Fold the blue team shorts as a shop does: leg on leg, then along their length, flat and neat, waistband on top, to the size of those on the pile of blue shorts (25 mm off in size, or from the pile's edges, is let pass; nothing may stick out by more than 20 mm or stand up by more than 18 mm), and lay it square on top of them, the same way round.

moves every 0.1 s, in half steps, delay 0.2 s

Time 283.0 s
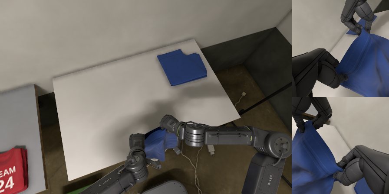C567 R522700297493600506427491568001t512526603i518539604m503539606r489538602l477570592e618664272 L495700280500600509502509400000t514473603i518461604m503462605r490462602l476427593e437645206

R486514532 L486516532503498500500
R483516537501502501500 L483518537503496500500
R482518543501504501500 L481520542503496500500e509514522
R481520544 L481520544503496500500
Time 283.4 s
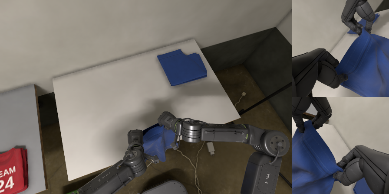C567 R520703302493600507428490568001t512526603i518539604m503539606r489538602l477570592e614666274 L493703286499600509503509401000t514473603i518461604m503462605r490462602l476427593e437648209

R481520544501504501500 L481518544503496500500
R481520544 L481520544503496500500
R481518544504504502500 L481520544503496500500
R482518546 L481520544504496499500
